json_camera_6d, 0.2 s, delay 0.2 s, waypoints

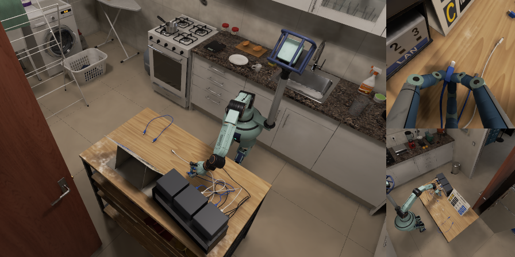R -7 291 1788, -59 39 71, 47 -55 69, 6, tips 0 -18 146, 5 4 145, -5 6 142. Base. Camera 1574, 6 -69 -72
{"arm": {"position": [-0.007, 0.291, 1.788], "rotation": [-0.656, -0.742, -0.138, 0.470, -0.545, 0.694], "gripper": 0.006, "thumb": [0.000, -0.018, 0.146], "index": [0.005, 0.004, 0.145], "middle": [-0.005, 0.006, 0.142]}, "base": [0.000, 0.000, 0.000]}

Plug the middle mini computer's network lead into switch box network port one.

{"arm": {"position": [0.001, 0.286, 1.771], "rotation": [-0.768, -0.633, -0.097, 0.274, -0.461, 0.844], "gripper": 0.011, "thumb": [-0.001, 0.007, 0.132], "index": [-0.016, -0.014, 0.125], "middle": [0.012, -0.007, 0.127]}, "base": [0.000, 0.000, 0.000]}
